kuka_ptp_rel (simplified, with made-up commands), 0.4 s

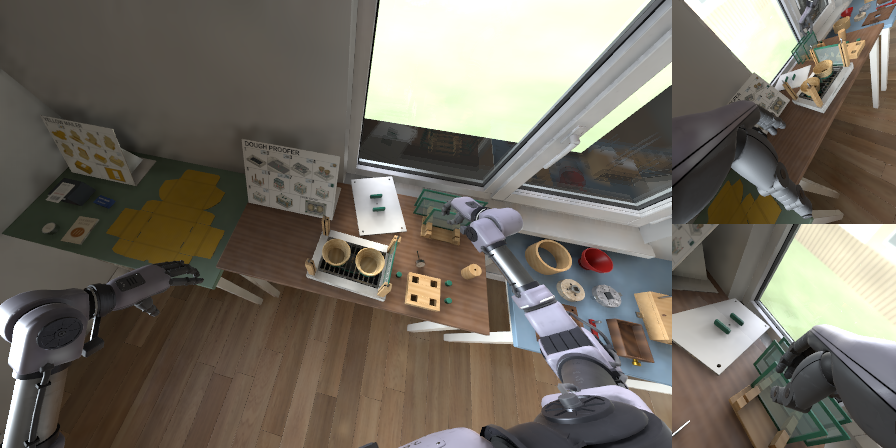R joints -5 45 91 39 -42 9, 482 -540 1065, 11 0 -99, 99 -9 11, 20, tips 15 29 124, 22 64 125, 5 64 125, -11 40 66, -27 38 59. L joints 5 51 121 78 -82 -31, 435 339 1214, 0 0 -100, -50 87 0, 96, tips 15 12 123, 26 -105 124, 5 -106 125, -16 -106 122, -40 -102 103. Torso joints 709. Base. Head -17 63. Camera 220 -19 1802, 43 -13 -89, -30 -95 0

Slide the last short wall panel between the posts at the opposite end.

R: PTP_REL {A1 11.37, A2 -5.55, A3 -17.79, A4 -11.31, A5 0.95, A6 8.77}
L: PTP_REL {A1 -0.25, A2 0.25, A3 0.12, A4 0.13, A5 0.25, A6 0.05}
